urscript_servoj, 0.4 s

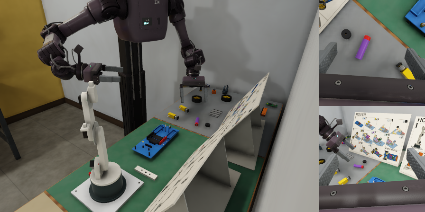R joints -48 51 43 104 -52 52 -150, 389 -365 313, 57 81 -10, 82 -58 -1, 110. L joints 9 20 -36 104 -36 -57 -138, 478 -2 123, 46 -35 -82, -60 -80 0, 110. Torso joints 832. Base. Camera 1057 -714 546, -69 57 -45, 64 77 0
servoj([-0.8375, 0.8943, 0.7522, 1.8148, -0.9025, 0.9132, -2.6209]) # right
rq_move(0) # right
servoj([0.1551, 0.3435, -0.6236, 1.8201, -0.6229, -1.0017, -2.4085]) # left
rq_move(0) # left
set_torso([0.832])
set_base([0.000, 0.000, 0.0000])

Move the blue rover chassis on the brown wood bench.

servoj([-0.8341, 0.8958, 0.7486, 1.8143, -0.9008, 0.9106, -2.6186]) # right
servoj([0.1563, 0.3423, -0.6212, 1.8168, -0.6256, -1.0000, -2.4083]) # left
set_base([0.005, 0.003, -0.0308])
